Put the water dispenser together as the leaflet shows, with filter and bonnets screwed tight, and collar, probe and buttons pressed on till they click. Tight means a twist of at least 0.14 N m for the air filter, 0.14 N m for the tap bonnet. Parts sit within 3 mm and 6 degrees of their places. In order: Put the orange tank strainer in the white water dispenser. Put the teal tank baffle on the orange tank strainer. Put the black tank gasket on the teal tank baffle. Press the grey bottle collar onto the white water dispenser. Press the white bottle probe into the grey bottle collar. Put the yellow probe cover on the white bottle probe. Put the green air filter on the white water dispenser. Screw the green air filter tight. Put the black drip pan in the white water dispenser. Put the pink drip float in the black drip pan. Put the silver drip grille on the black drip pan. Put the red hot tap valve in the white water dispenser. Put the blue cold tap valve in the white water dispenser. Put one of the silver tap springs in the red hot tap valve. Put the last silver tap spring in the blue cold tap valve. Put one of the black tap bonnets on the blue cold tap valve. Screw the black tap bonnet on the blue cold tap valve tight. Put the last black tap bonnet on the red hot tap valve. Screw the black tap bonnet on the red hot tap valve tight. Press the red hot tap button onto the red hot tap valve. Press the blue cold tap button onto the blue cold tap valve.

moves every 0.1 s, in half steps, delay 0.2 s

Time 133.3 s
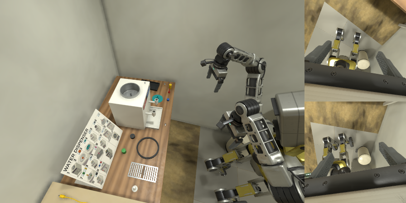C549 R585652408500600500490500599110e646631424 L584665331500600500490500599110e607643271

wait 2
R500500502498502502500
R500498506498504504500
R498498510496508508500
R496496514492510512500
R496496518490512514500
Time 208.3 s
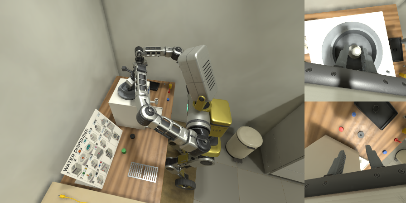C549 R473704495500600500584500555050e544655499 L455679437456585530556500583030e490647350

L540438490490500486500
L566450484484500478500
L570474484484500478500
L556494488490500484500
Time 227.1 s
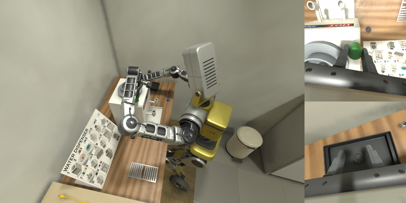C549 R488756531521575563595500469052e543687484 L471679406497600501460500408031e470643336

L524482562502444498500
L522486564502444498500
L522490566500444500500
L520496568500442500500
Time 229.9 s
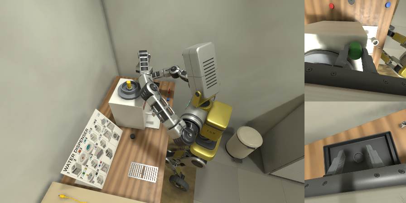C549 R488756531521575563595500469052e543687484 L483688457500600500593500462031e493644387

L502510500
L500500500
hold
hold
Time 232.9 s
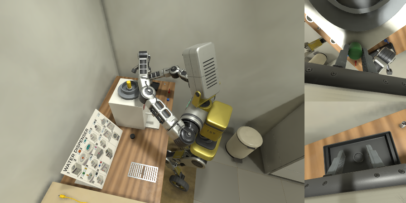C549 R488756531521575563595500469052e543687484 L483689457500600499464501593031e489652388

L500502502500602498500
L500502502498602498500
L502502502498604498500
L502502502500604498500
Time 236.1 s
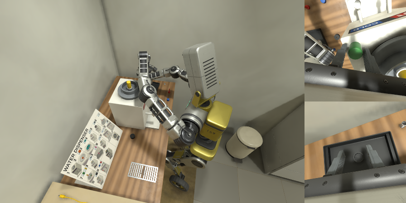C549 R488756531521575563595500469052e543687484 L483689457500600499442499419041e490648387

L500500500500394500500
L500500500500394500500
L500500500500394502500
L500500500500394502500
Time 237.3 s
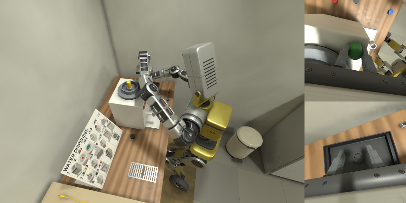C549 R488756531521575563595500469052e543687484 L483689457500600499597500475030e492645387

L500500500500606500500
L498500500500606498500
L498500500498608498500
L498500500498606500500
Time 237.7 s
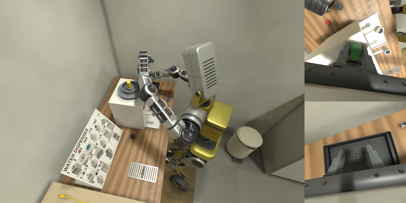C549 R488756531521575563595500469052e543687484 L483689457500600500551500414030e491646386

L498500500498606500500
L498500500498606500500
L498500500500606500500
L498500500500606500500
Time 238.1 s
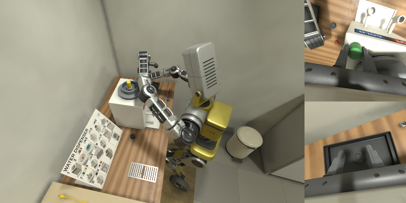C549 R489756531521575563595500469052e543687484 L483689457500600499472500404030e490648387

L498500502498606500500
L498500502498606500500
L500500502500608500500
L500500502500608500500
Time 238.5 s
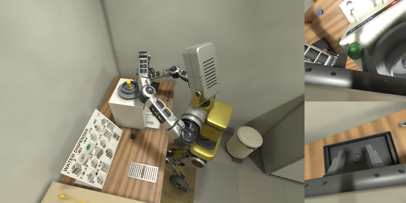C549 R489756531521575563595500469052e543687484 L483690457500600499411500454031e490650387

L500500502500606498500
L500500502500606498500
L500500502500606498500
L500500502500606498500
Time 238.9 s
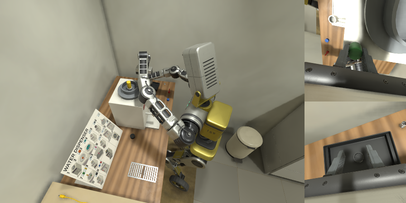C549 R488756531521575563595500469052e543687484 L483690457500600499406500533030e489651387

L500500502500608498500
L500500500500608498500
L500500500498606498500
L500500500498606498500
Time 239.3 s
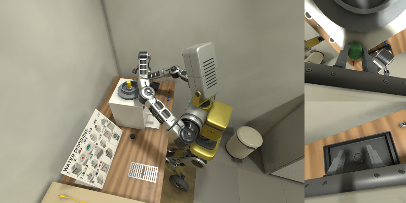C549 R489756531521575563595500469052e543687484 L483690457499600500460500591030e489652387

L500500500498606498500
L500500500498606498500
L500500500498606500500
L500500500498608500500
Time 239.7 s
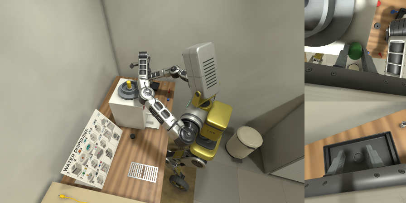C549 R488756531521575563595500469052e543687484 L483690457500600500538500592030e488653387

L500500500498600500500
L500500500500562500500
hold
hold
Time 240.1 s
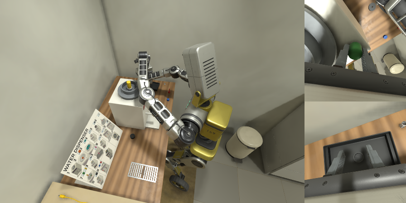C549 R488756531521575563595500469052e543687484 L483690457500600499591500542030e488654388

hold
L500500500500498500515
L500500500500490500510
L500500500500454500500
L500500500500414502500
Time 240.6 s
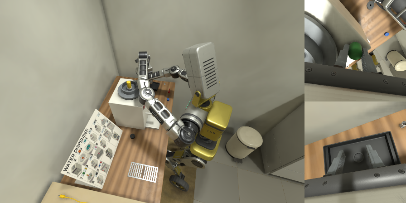C549 R488756531521575563595500469052e543687484 L483690457500600499592500539035e488654388

L500500500500398502500
L500500500500394500500
L500500500500394500500
L500500500500394500500
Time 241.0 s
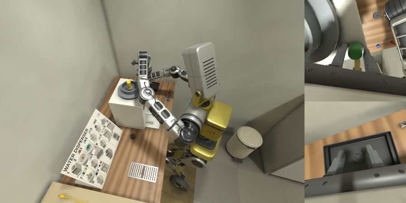C549 R488756531521575563595500469052e543687484 L483690457499600499559501581040e488653388

L500500500500394500500
L500500500500394500500e502488496
L500500500500394502500
L500500500500394502500
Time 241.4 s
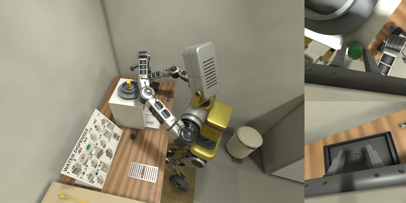C549 R488756531521575563595500469052e543687484 L483690457500600499482501598040e489653388

L500500500500394500500
L500500500500394500500
L500500500500394502500
L500500500500394502500
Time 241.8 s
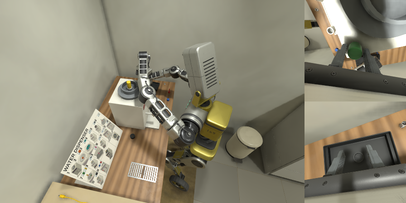C549 R488756531521575563595500469052e543687483 L483690457500600499416501554040e489651388

L502500500502394502500
L500500500502394502500
L500500500500394500500
L500500500500394500500
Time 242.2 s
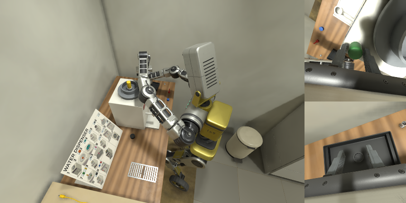C549 R488756531521575563595500469052e543687483 L483690457500600499403500476040e489650387

L500500500500394500500
L500498500500394500500
L500498500500394502500
L500500500500394502500
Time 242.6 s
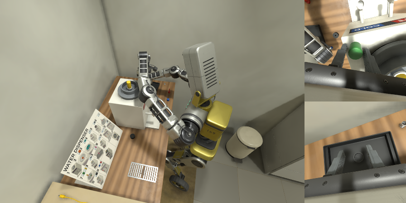C549 R488756531521575563595500469052e543687483 L483690457500600499450499413040e490649387

L500500500500394500500
L498500498500394500500
L500500500500394500500
L500500500500394502500
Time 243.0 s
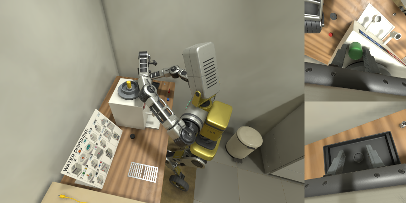C549 R488756531521575563595500469052e543687483 L483690457500600499529499404040e491647387

L500500500500394502500
L500500500500400500481
L500500500500438500500
L500500500500486500500
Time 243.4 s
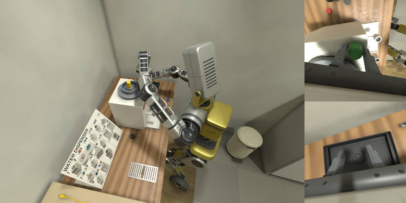C549 R488756531521575563595500469052e543687483 L483690457499600499589500455040e491646387

L500500500500542500500
L500500500500586500500
L500500500500604498500
L500500500500608498500
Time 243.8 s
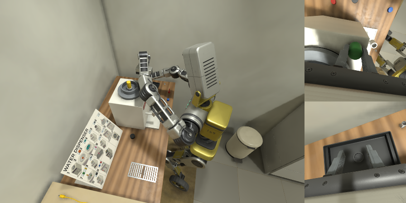C549 R488756531521575563595500469052e543687483 L483690457500600499595500467030e492645387

L500500500500608498500
L500500500500606498500
L500500500498606498500
L500500500498606500500
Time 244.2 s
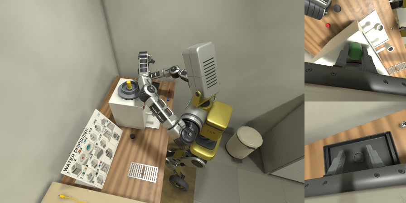C549 R488756531521575563595500469052e543687483 L483690457500600499542500409030e490647387

L500500500500606500500
L500500500498606500500
L500500500498606500500
L500500500500608500500
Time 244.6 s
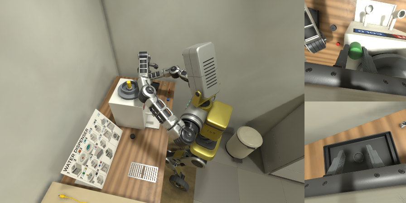C549 R488756531521575563595500469052e543687483 L483690457500600500463500407030e489649387

L500500500498608500500
L500500500498606500500
L500500500500606498500
L500500500500606498500
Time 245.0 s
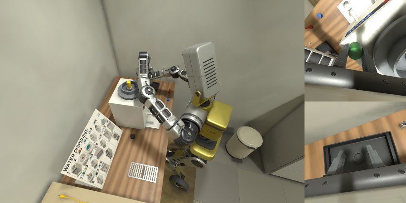C549 R488756531521575563595500469052e543687483 L483690457500600499407500464030e489650387

L500500500500606500500
L500500500500606498500
L500500500498606498500
L500500500498608498500
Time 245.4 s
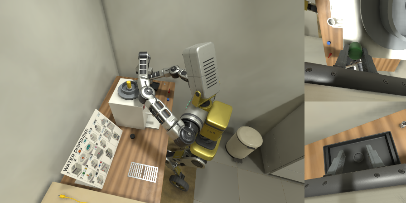C549 R488756531521575563595500469052e543687483 L483690457499600499409500542030e488651387

L500500500498608498500
L500500500498606498500
L500500500498606498500
L500500500498606498500
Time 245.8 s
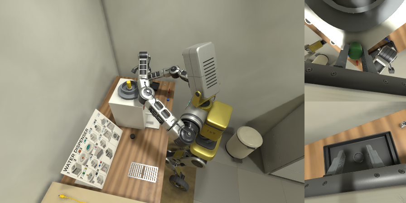C549 R488756531521575563595500469052e543687483 L483690457499600500469500595030e488653387

L500500500498606498500
L500500500498606500500
L500500500498606500500
L500500500498600500500
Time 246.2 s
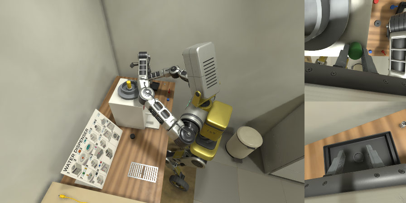C549 R488756531521575563595500469052e543687483 L483690457500600500548500588030e488654388

L500500500500562500500
L500500500500522500500
hold
hold
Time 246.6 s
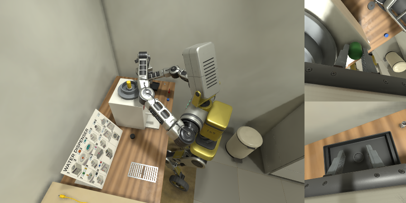C549 R488756531521575563595500469052e543687483 L483690457500600499592500540030e488654388

L500500500500498500514
L500500500500490500511
L500500500500458500500
L500500500500424502500
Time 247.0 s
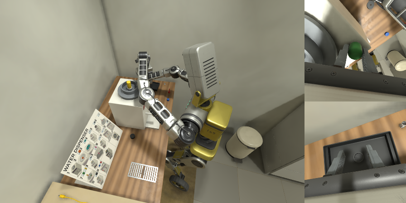C549 R488756531521575563595500469052e543687483 L483690457500600499592500538045e488654388

L500500500500408502500
L500500500500406500500
L500500500500404500500
L500500500500404500500
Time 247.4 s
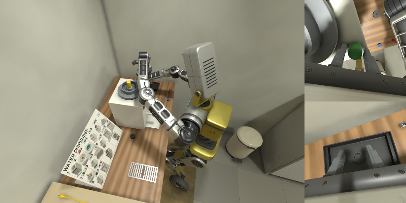C549 R488756531521575563595500469052e543687483 L483690457500600499563501577041e488654388

L500500500500406500500
L500500500500406502500e504488496
L500500500500404502500
L500500500500404500500
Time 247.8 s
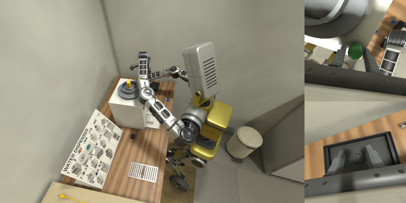C549 R488756531521575563595500469052e543687483 L483690457500600499496501600041e488653388

L500500500500406500500
L500500500500406502500
L500500500500406502500
L500500500502406500500
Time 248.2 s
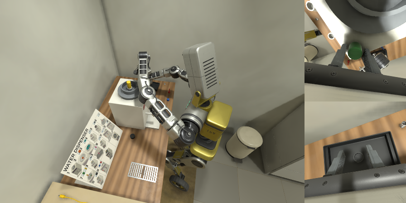C549 R488756531521575563595500469052e543687484 L483690457500600499430501572041e489651388

L500500500502404500500
L498500500500412500480
L500500500500446500500
L500500500500488502500
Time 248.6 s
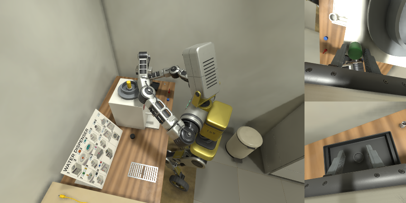C549 R488756531521575563595500469052e543687484 L483690457500600499400500507041e489650387

L500500500500538500500
L500500500500576500500
L500500500500592500500
L500500500500596500500
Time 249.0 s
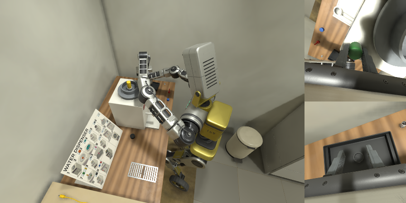C549 R489756531521575563595500469052e543687484 L483690457500600499400500496031e489650387

L500500500500596500500
L500500500500596498500
L500500500498594498500
L500500500498594500500
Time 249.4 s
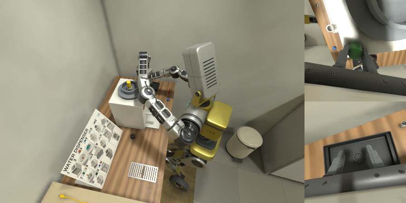C549 R488756531521575563595500469052e543687484 L483690457500600499422500563031e489651387

L500500500500596500500
L500500500500596498500
L500500500498594498500
L500500500498594500500
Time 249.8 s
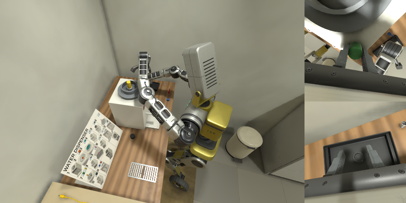C549 R488756531521575563595500469052e543687484 L483690457500600500484500599031e488652387

L500500500500596500500
L500500500500596500500
L500500500498596500500
L500500500498590500500
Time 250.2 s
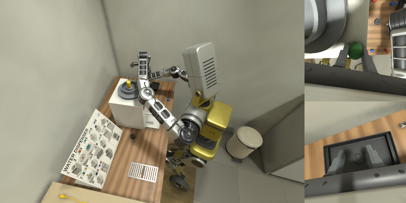C549 R488756531521575563595500469052e543687484 L483690457500600500553500585031e488653387

L500500500500558498500
L500502500500522500500
L500502500500506500500
hold
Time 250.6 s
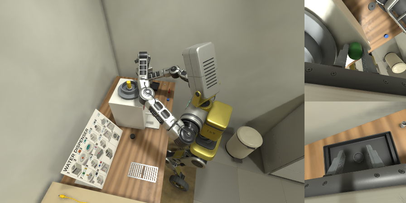C549 R488756531521575563595500469052e543687484 L483690457500600499591500542031e488654388

L500500500500502500515
L500500500500502500510
hold
hold
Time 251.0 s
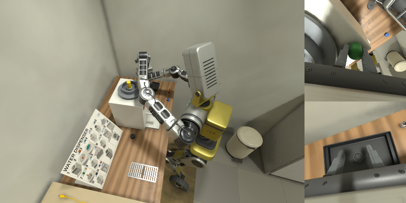C549 R488756531521575563595500469052e543687484 L483690457500600499592500539046e488654388

hold
hold
L500484500
L498464496
L492446474502502500500
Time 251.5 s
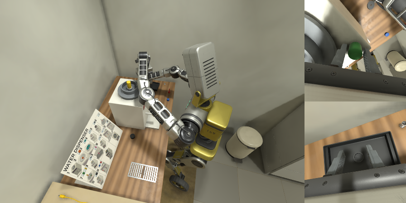C549 R488756531521575563595500469052e543687484 L483690457500600499592500539041e488654388

L482436448502504500500
L476438424504506502500e456458424
L476448408504506502460e448460402
L476464396504506502500e448472390
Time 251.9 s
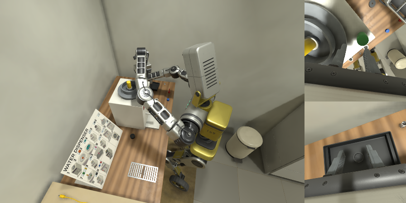C549 R488756531521575563595500469052e543687484 L480677449500600501593500537041e486649383

L476480392504506500500e456478382
L478498390504504500500e460494380
L478514390506502500500e462514380
L478530394506500502500
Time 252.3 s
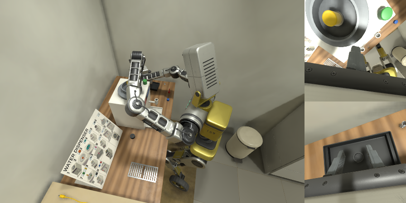C549 R488756531521575563595500469052e543687484 L475671426498600505595500533000e475641359

L476544400506500502500
L474560408506498502500
L472572416508494502500
L470582428508490502500
